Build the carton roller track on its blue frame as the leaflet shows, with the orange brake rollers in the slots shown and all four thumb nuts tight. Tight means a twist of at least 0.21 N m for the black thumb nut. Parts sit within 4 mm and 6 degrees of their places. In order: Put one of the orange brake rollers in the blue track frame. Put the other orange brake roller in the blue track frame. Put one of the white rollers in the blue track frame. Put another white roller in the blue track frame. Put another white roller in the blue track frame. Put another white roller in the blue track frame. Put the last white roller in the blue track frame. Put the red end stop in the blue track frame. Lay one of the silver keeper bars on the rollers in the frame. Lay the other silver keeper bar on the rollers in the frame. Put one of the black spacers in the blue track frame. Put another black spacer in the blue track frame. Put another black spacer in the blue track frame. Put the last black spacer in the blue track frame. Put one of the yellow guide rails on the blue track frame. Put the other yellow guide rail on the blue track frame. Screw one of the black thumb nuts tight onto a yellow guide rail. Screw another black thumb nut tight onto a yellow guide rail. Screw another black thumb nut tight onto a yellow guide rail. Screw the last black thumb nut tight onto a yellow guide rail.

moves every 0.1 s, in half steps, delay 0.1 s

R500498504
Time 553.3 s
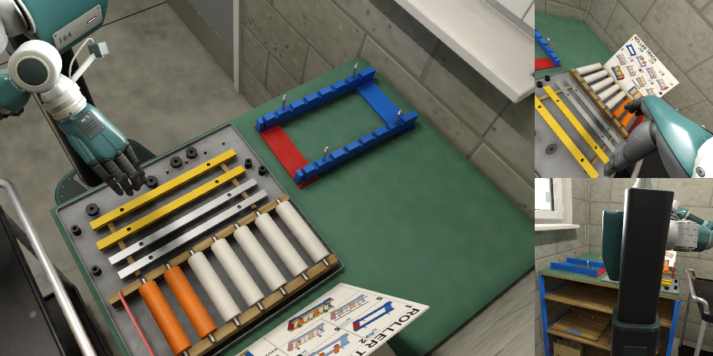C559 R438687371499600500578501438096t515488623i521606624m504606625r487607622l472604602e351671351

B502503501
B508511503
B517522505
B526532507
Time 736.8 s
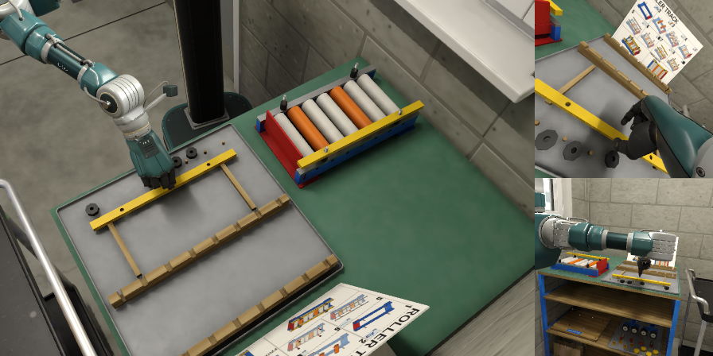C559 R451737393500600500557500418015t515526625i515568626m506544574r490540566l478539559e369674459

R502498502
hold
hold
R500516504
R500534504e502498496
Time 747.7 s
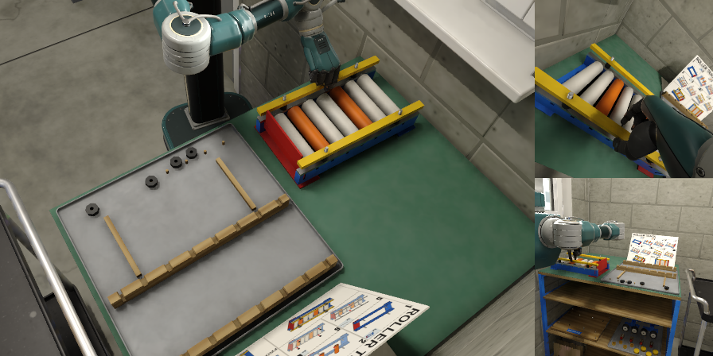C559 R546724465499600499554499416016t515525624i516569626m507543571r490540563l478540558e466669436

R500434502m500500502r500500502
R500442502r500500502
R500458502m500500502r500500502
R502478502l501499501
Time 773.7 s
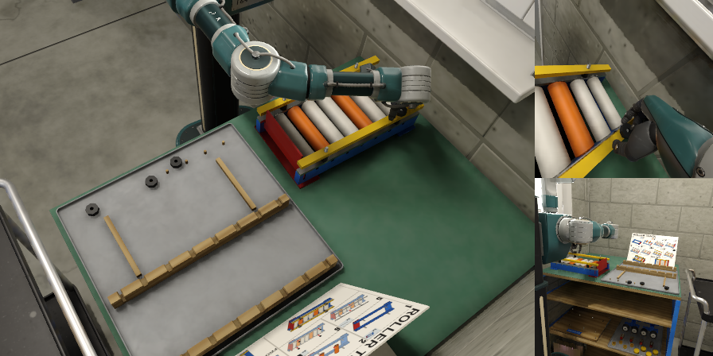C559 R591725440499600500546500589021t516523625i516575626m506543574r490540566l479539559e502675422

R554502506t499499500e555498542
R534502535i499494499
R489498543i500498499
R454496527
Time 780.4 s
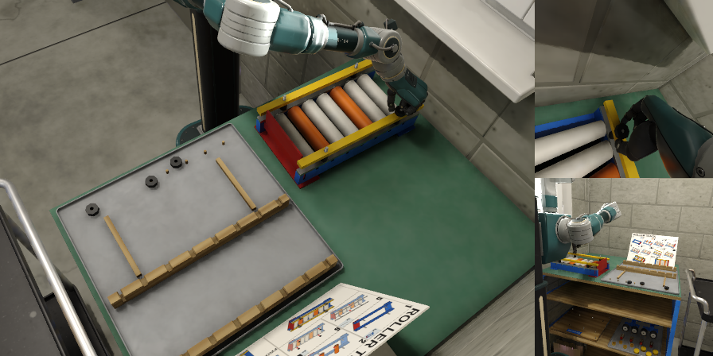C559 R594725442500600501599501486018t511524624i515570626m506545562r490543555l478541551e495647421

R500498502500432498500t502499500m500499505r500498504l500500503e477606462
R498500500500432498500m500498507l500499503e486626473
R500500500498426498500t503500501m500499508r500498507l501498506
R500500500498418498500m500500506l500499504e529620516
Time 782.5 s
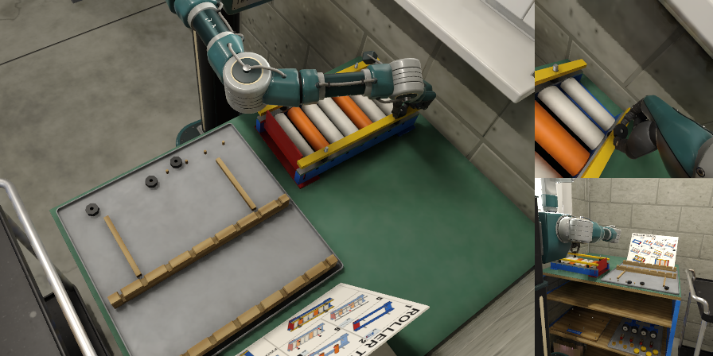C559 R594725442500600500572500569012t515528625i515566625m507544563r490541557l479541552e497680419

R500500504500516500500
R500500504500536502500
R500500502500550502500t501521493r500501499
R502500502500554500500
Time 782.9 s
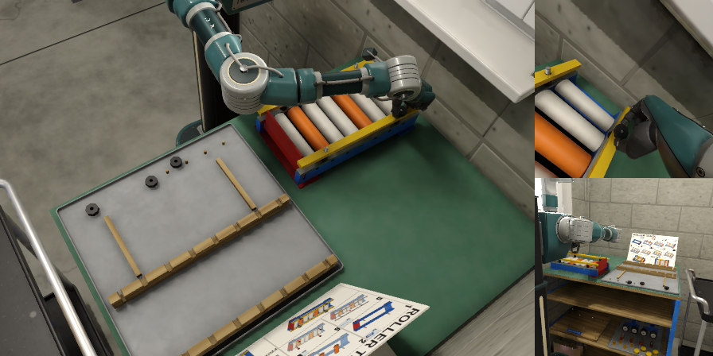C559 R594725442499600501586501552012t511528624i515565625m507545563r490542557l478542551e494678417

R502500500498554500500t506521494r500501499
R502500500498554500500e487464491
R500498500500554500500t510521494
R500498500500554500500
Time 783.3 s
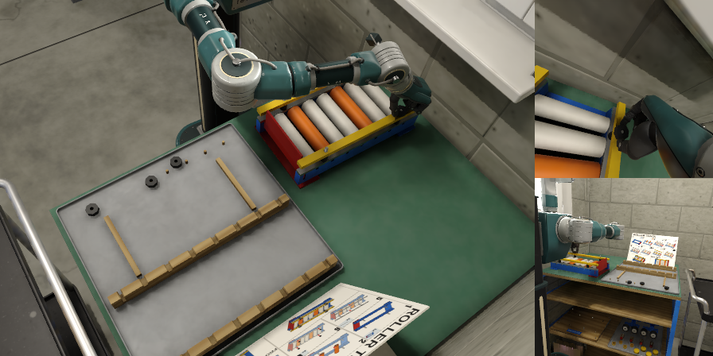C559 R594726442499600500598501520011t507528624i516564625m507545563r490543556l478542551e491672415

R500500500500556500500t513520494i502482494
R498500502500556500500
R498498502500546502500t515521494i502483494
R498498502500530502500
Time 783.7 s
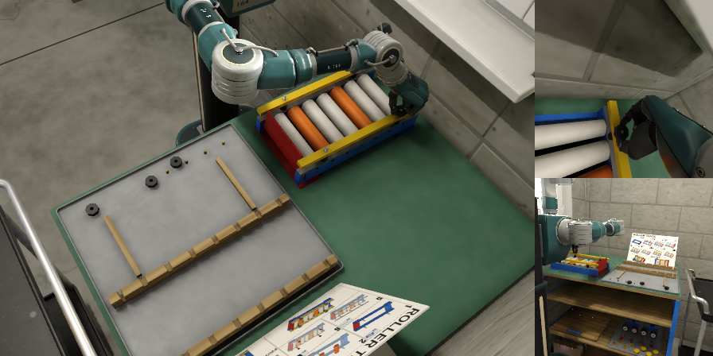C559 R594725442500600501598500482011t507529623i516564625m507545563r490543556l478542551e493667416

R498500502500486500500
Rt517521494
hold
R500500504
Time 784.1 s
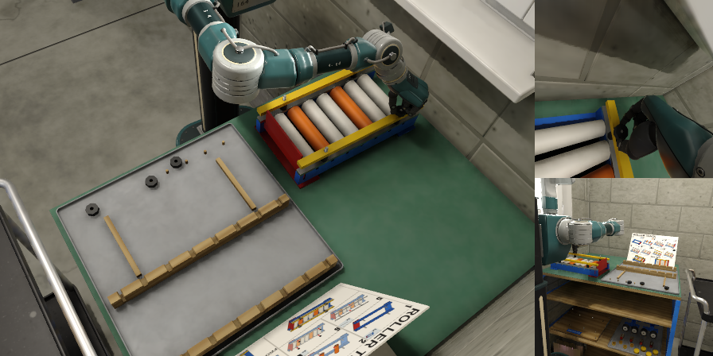C559 R594725442500600501599500486011t510529624i517565625m507545563r490543556l478542551e492668416

hold
Rt508511498i500491498
R500498504500504500500t500501500i500499500
Rt500499500i500501500
R500500502500500500500t501499500i500501500
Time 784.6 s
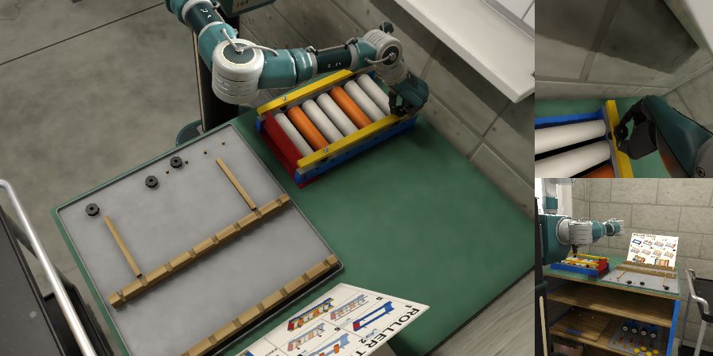C559 R594725442500600501599500485013t508527624i517566626m507545563r490543556l478542551e492668416

Rt501498500i500502500
Rt501498500i500502500
Rt503492500i499507500m500499504r500500503l500499501
Rt504494500m500498507r500499504l501498505
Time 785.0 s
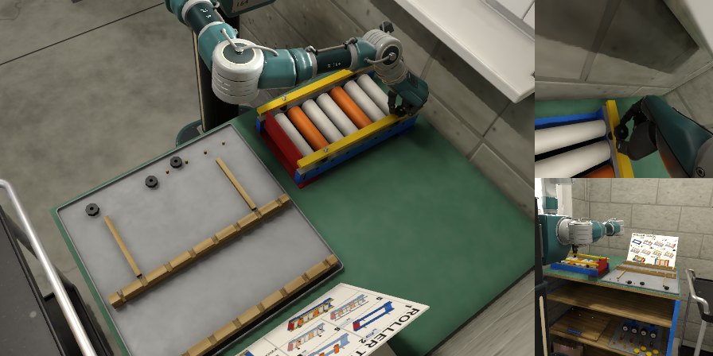C559 R594725442500600501599500485017t509525624i517568626m507545563r490543556l478542551e492668416

Rt505496500i499504500m500498507r500498507l500499504
Rm499500506l500499503
R500484502m499501505r500501503l500500502
R500460504r500500502
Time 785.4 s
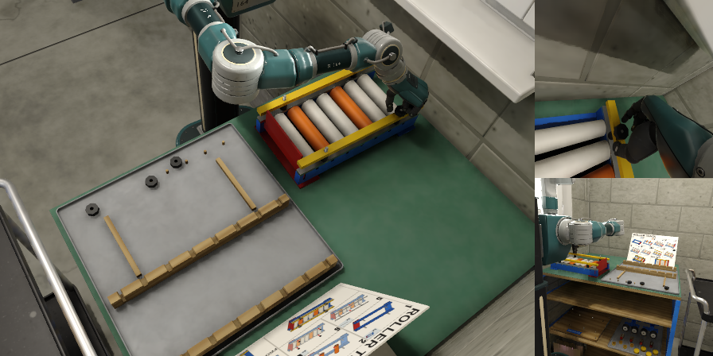C559 R594724442500600501599501485024t514520624i515573626m506543572r490541563l478540556e492668416

R500444504r500500502l500500502
R500444504e496468502
R500458502l500500502
R500478502r500499501
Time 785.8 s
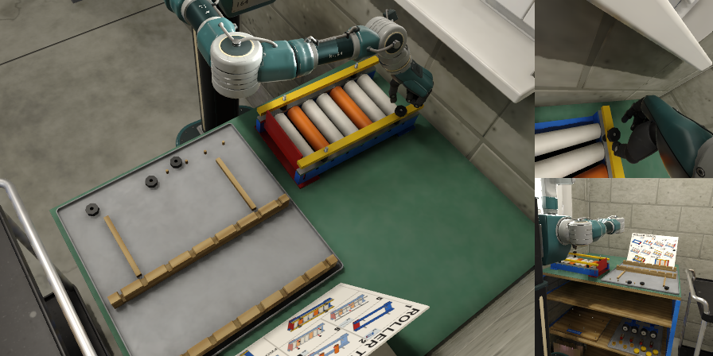C559 R594714442500600501599500485024t514520624i515573626m506543574r490541565l478540558e491662416

Rl501500501
hold
Rl501499501
hold
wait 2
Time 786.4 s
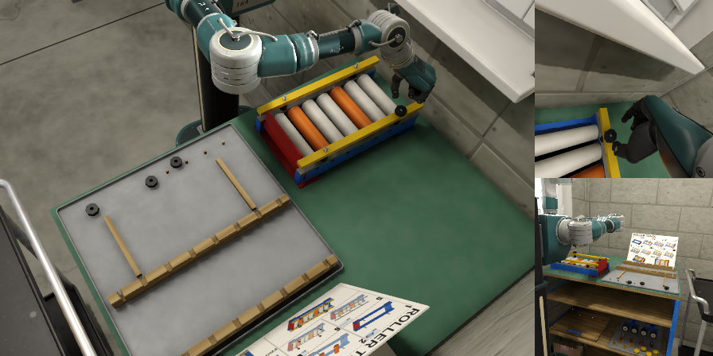C559 R594713442500600501599500485024t514520624i515573626m506543574r490540566l479539560e491662416

R502502502
hold
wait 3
R502500502 B498500500
R506500500 B496500499
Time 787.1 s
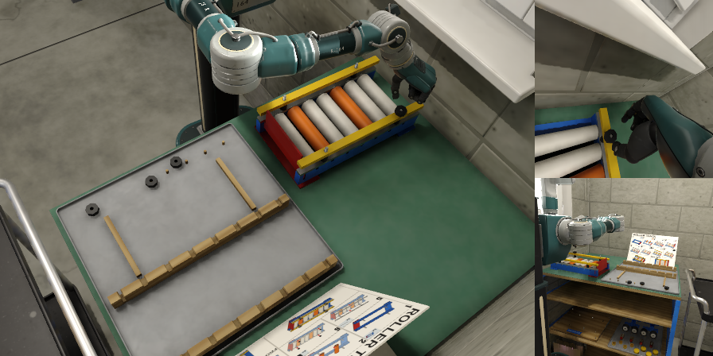C559 R594713442500600501599500485024t514520624i515573626m506543574r490540566l479539560e492662416

R510498499498498500500 B494499497
R512498497 B493499496
R514500495500498500500 B491499496
R519500493 B490499495
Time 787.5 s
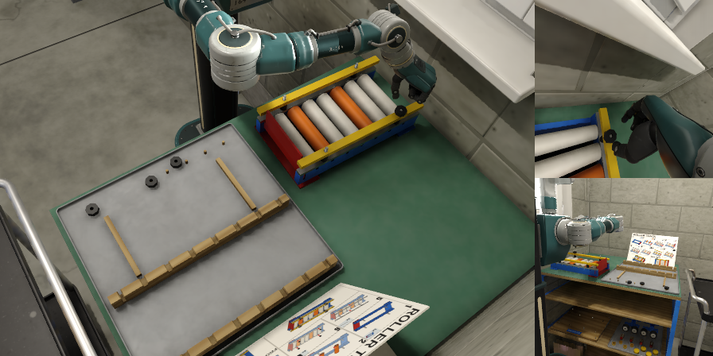C559 R594713442500600501599501486024t514520624i515573626m506543574r490540566l479539560e491662419

R521498493500498500500 B488499494
R523498492 B487499494
R525500492500496498500 B486499494
R527500490 B485499493
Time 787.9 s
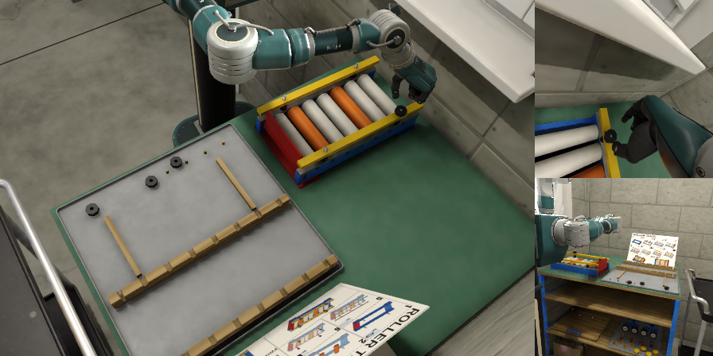C559 R595713442500600501599500486024t514520624i515573626m506543574r490540566l479539560e489664425

R527500488500498500500 B484499492
R529498490498496500500 B484498492
R529498490 B484498492
R529500488500498500500 B484498492
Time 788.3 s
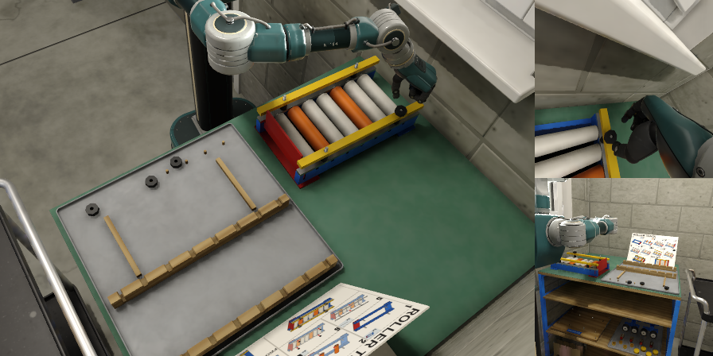C559 R594713442500600501599500485024t514520624i515573626m506543574r490540566l479539560e488665433

R527500486500498500500 B484499492
R527500488500496500500 B484499493
R527500490 B484499493
R527500490500498498500 B485498493
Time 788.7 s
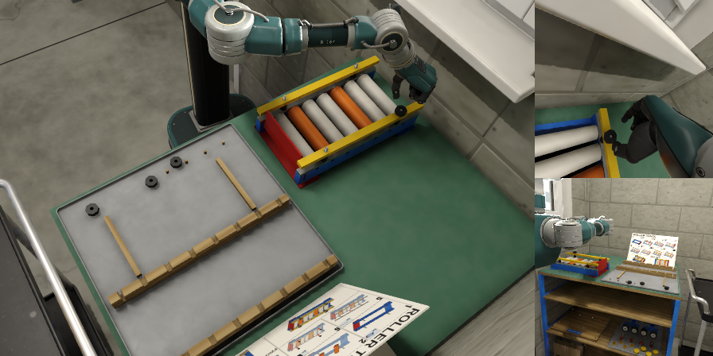C559 R595713442499600501599501485024t514520624i515573626m506543574r490540566l479539560e488667442

R523498492500498498500 B486498493
R521498491498496500500 B487499494
R519500491 B488499494
R518500495500498500500 B490499495
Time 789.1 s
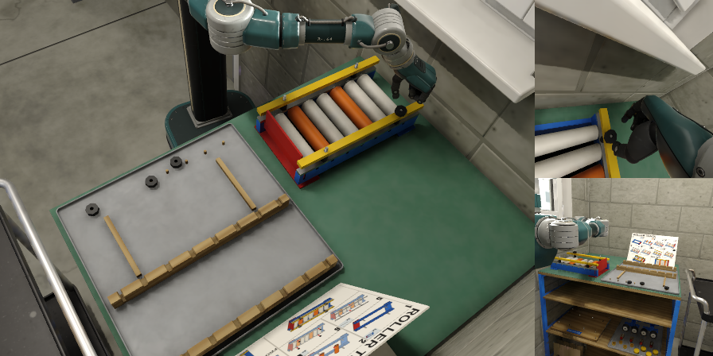C559 R594713442500600501599501486024t514520624i515573626m506543574r490540566l479539560e488668450

R514500495 B491499496
R510500495 B493500497
R508500497 B494500497
R506498500
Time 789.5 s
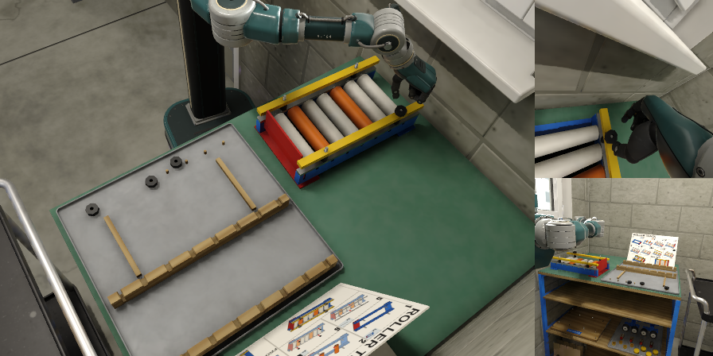C559 R595713442500600501599501485024t514520624i515573626m506543574r490540566l479539560e489669456

B498499499
hold
hold
hold
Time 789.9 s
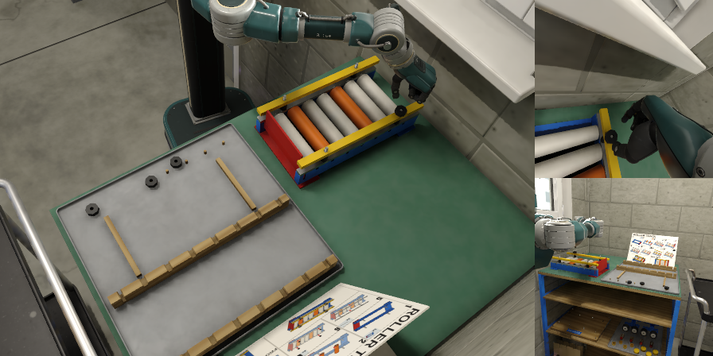C559 R594713442500600501599500485024t514520624i515573626m506543574r490540566l479539560e489669456

hold
R474500496500508500500t501501500i500498500
R447500490500516500500i500499500
R417500482500522500500
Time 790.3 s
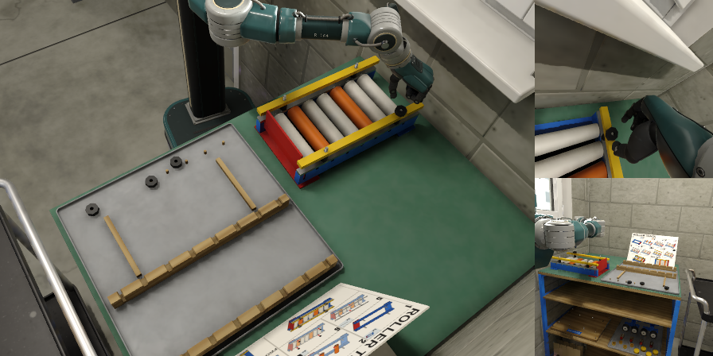C559 R589714441500600501598500479023t515520624i516573626m506543574r490540566l479539560e483668452

R401502481500526500500
R393502480500530500500e399482451
R391504480500532502500e401480461
R393504478500530502500e408480471
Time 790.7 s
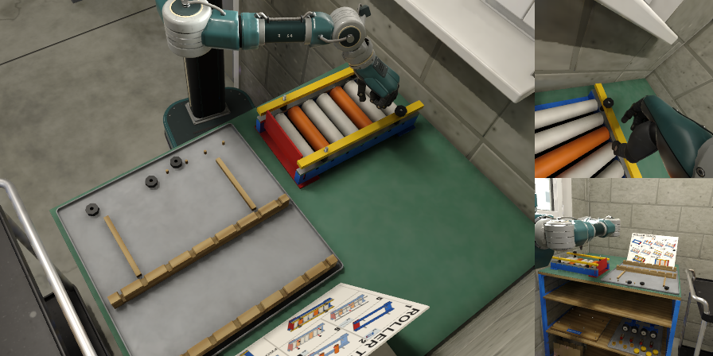C559 R567714437500600501591500459023t515520624i516573626m506543574r490540566l479539560e461665441

R393504478500530502500
R393504478500532502500
R393502478500532502500
R395504478502530502500e412496492
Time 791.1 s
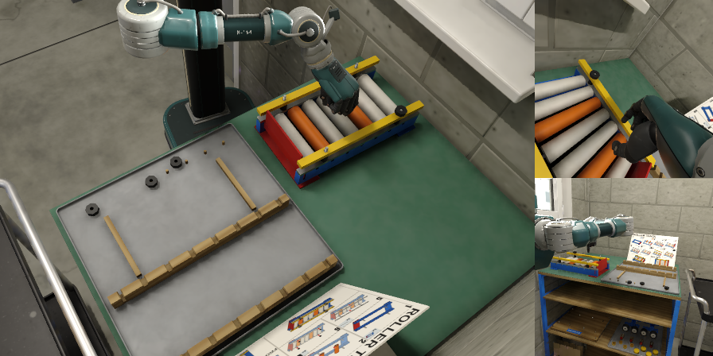C559 R545715432501600500580500440023t515520624i516573626m506543574r490540566l479539560e441663438

R395504478502530502500e412494498
R395506478500530502500e413494504
R395506478500530502500
R395502478500532502500
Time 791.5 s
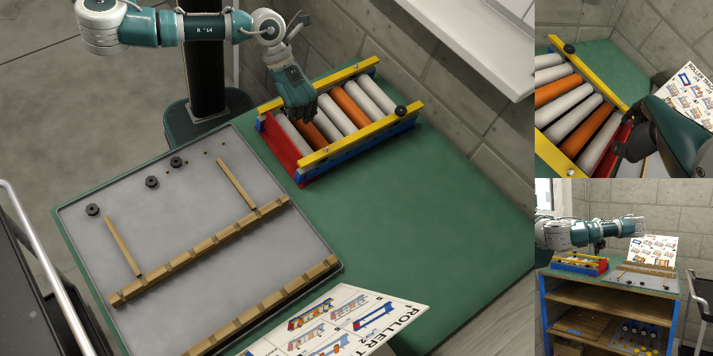C559 R522716427501600501564500424023t515520624i516573626m506543574r490540566l479539560e422662439

R393504478500532502500
R395504478500530502500
R395504478500530502500e418504526
R395502478500530502500e419500532
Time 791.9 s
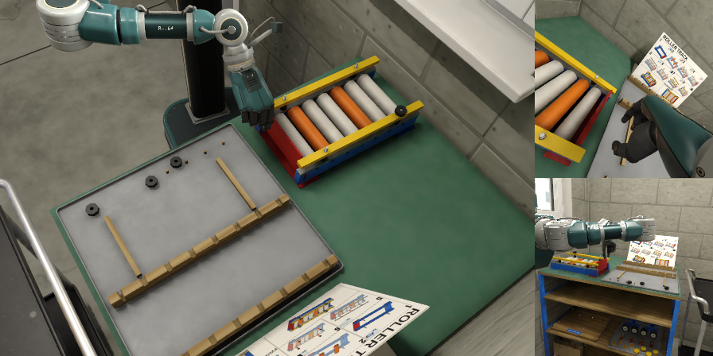C559 R499717422501600500545500411023t515520624i516573626m506543574r490540566l479539560e403663443

R395502478500530502500e421504536
R395504478500532502500e419510540
R395504478500532502500e427510543
R397504478500532502500
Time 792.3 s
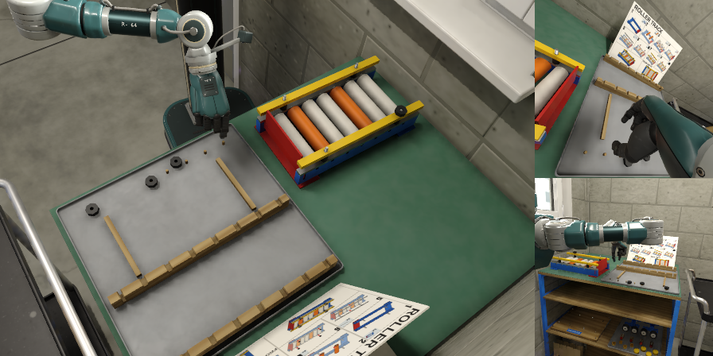C559 R476718417500600500523500403023t515520624i516573626m506543574r490540566l479539560e387665452

R403506481500530500500
R417518484500526500500
R435532487500522502500
R459562491
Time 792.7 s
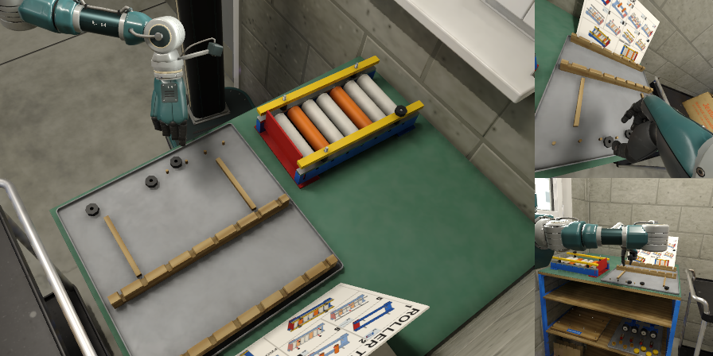C559 R457723413500600500503500400023t515520624i516573626m506543574r490540566l479539560e376668461

R476584494500504502500
R490580499
R498558502e500510498
R502530504
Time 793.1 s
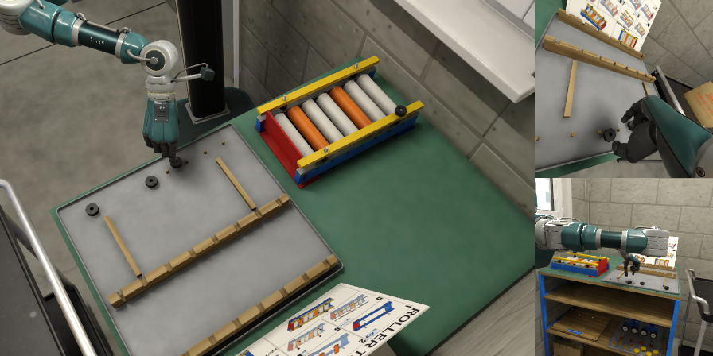C559 R454738413500600501502501400023t515520624i516573626m506543574r490540566l479539560e375673461

hold
hold
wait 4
R500496500
hold
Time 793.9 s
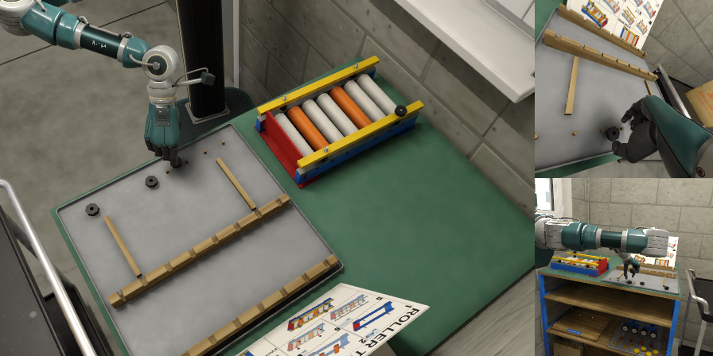C559 R455739413500600500502500400023t515520624i516573626m506543574r490540566l479539560e375673461

hold
hold
R502516502
R504534502498502498500
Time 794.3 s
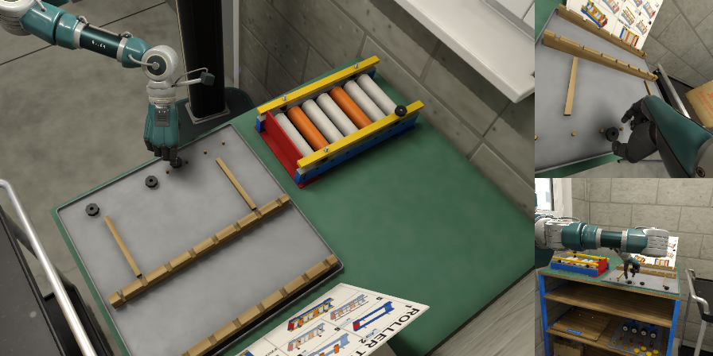C559 R455741412500600500502500400023t515520624i516573626m506543574r490540566l479539560e375673461

R504542502
R500536502t500502500i500497500
R500522502t500508500i500495500
Rt500510500i500495500
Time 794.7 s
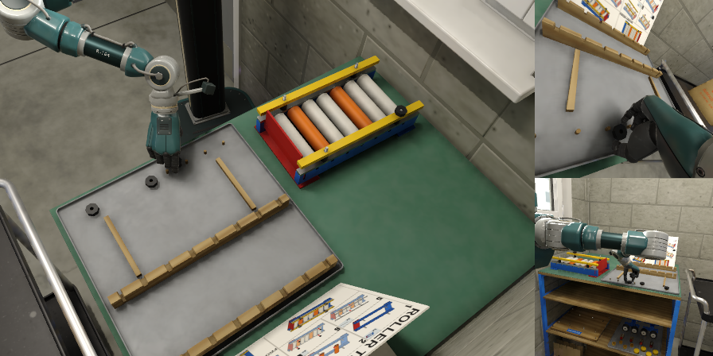C559 R455747412501600500502500400019t515523624i516571626m506543574r490540566l479539560e376675460

R502500502t500504500i500494500
R502500502500502500500t500503500i500494500
Rt500502499i500495499
Rt501509498i501492498m500500498r500501498l500501498
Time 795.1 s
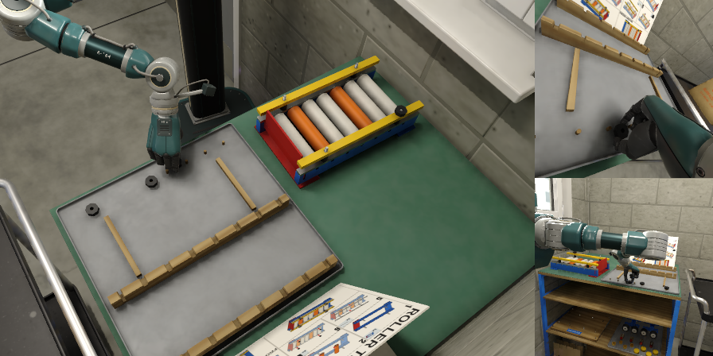C559 R455747412501600500501500400012t515528624i516566626m506544573r490540565l479539559e377675460

Rt501514496i501487496m500500497r500500497l501500497
R500498504t501514496
R500494504t501515496i501486496m500500497r500500497l501500497
R500472502i502486496m500500497r500500497
R502444502m500500497l500500498
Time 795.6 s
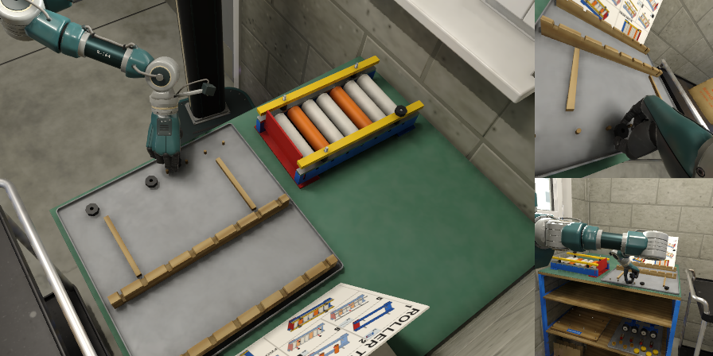C559 R455745412501600500501500400011t515528624i515566625m506544570r490540562l479539556e376675460

R502414504m500500497r500500497l500500498
R504396504
R517396513500498502500m500500497r500501497l500501498e502466500
R532410522500492502500
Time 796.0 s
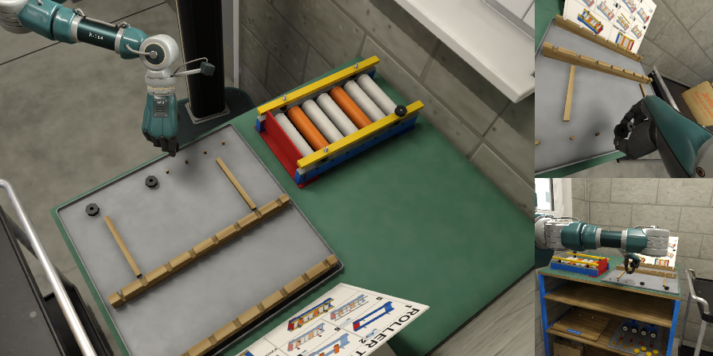C559 R457723414500600499502499400011t515529624i515566625m506544566r491540558l479540553e375670461

R536442523500480502500m500500497l500501498
R531474520500468500500m500501498r499501498
R534492523500462500500
R544496529500462500500
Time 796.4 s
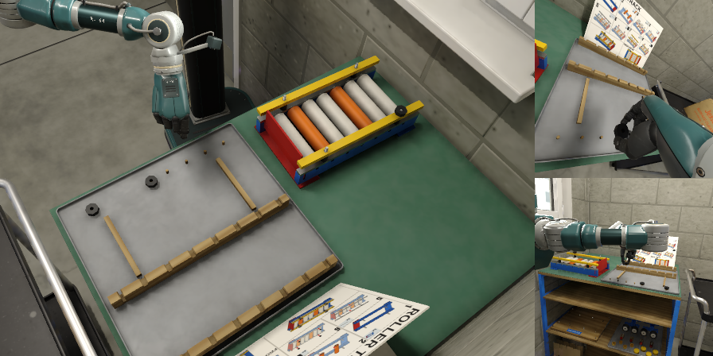C559 R463718417500600500521500402012t515529624i515566625m506544563r490541557l479541552e376667460

R554498534500462500500m500501499r500502499l500501499
R556500536500462500500
R554500536500462500500
R554498534500460500500e519494485
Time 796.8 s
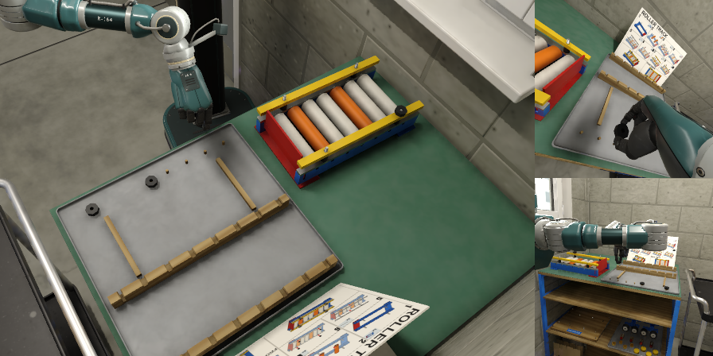C559 R474718424500600500547500412012t515529624i515566625m506545562r490543556l478542551e380667457

R556498534500460498500e519492485
R556498534500462498500e523492484
R554500536500462500500
R554500536500462500500
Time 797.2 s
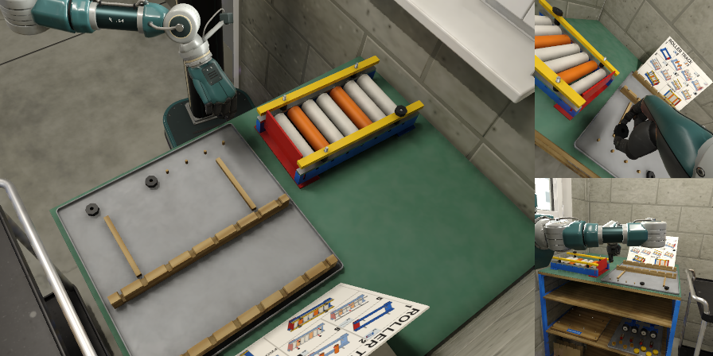C559 R486718431500600500571500429012t515529624i515566625m506545562r490543556l478542551e385665453

R554500536500462500500
R554498536500462500500
R556498534500462500500
R556500534500462498500
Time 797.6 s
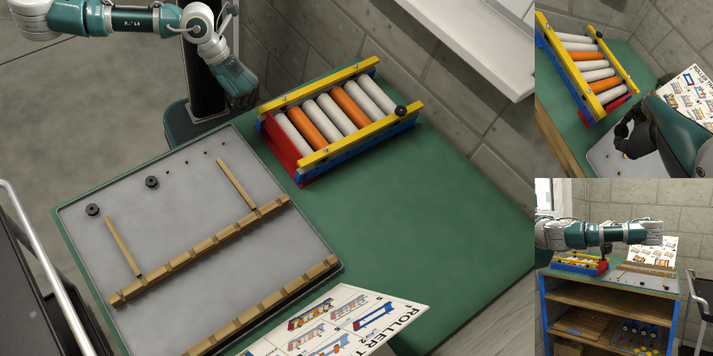C559 R499718438499600500589500455012t515529624i515566625m506545562r490543556l478542551e393665448

R554500536500460498500e541496481
R554498536500462500500e541490481
R556498536500462500500
R554500534502462500500
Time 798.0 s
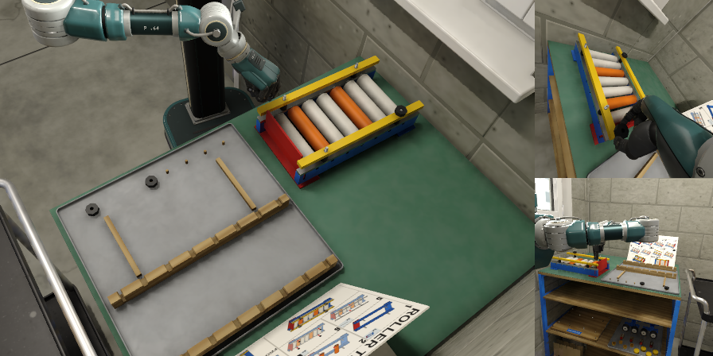C559 R511718445499600500598501482012t515529624i515566625m506545562r490543556l478542551e403663443

R554498534500462500500
R554500536500462500500
R556498536500460498500
R554498536500462498500
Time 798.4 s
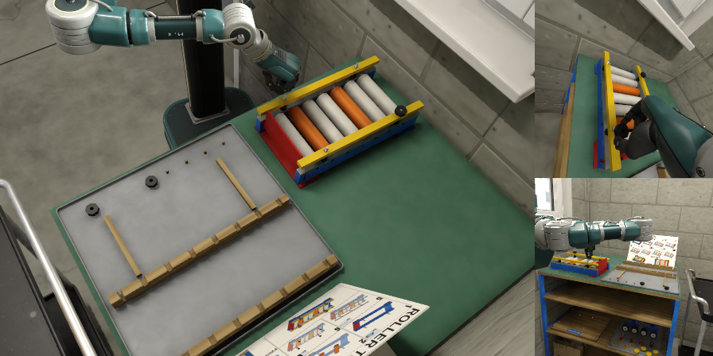C559 R522718452500600500599500511012t515529624i515566625m506545562r490543556l478542551e415665439

R554500536500462500500
R554500536500462500500e567508491
R554500534500462500500e567512493
R554498534500462500500e572512497
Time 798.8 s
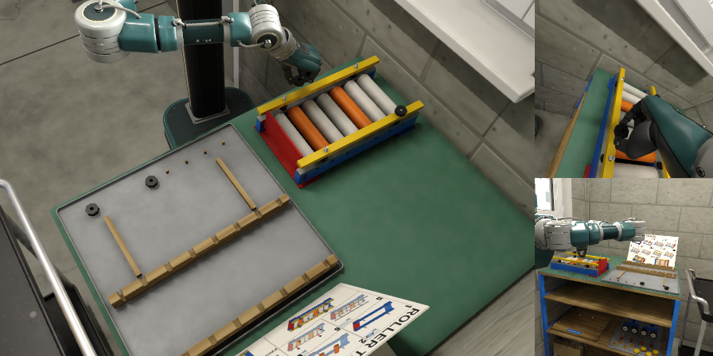C559 R532718458499600500594501535012t515529624i515566625m506545562r490543556l478542551e429667437

R554500536500462500500
R554500536500462498500
R554496536500462498500
R554500536500462500500
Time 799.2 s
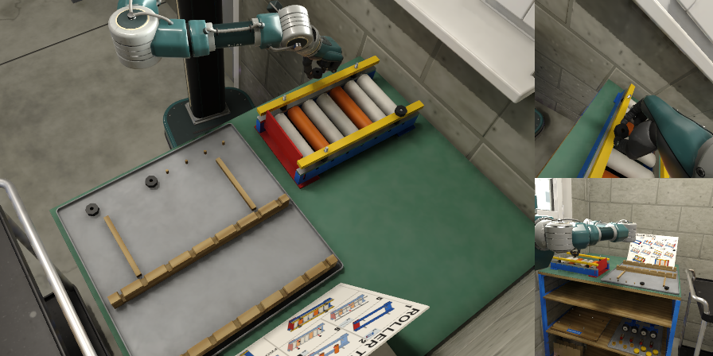C559 R544718465500600500580500559012t515529624i515566625m506545562r490543556l478542551e445670438

R556500536500460500500t500514496
R556500534500462500500e585508520
R554500534500462500500
R552500534500462500500
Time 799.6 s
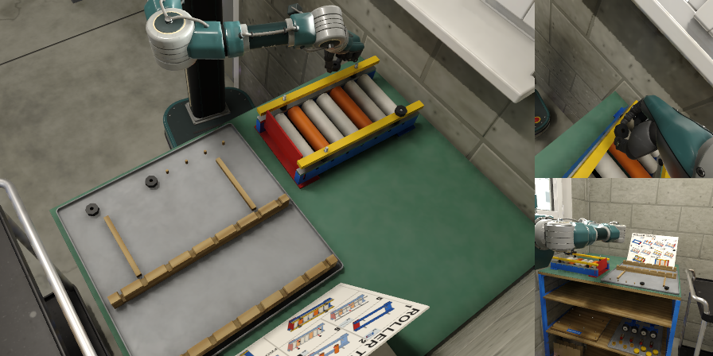C559 R555718472499600500560500580012t514529624i515566625m506545562r490543556l478542551e463673442

R546500531500462500500
R538498525498462500500
R529502520498464500500
R525502518500470498500
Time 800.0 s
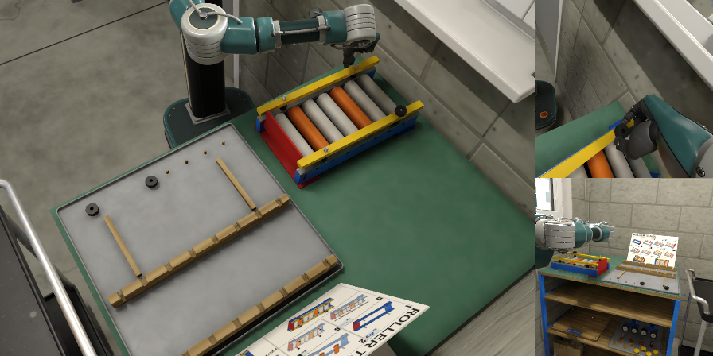C559 R564718477499600500533500594012t514529624i515566625m506545562r490543556l478542551e478675449

R529508520500482500500
R532512522
R523510518
hold
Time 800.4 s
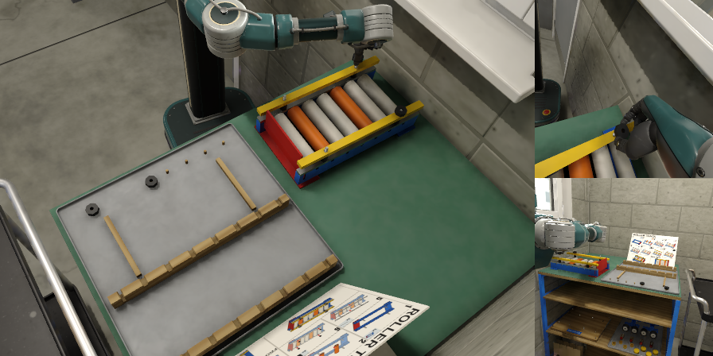C559 R570720481499600500528500596012t514529624i515566625m506545562r490543556l478542551e486676454

hold
R498498500
hold
R498502500502500500500
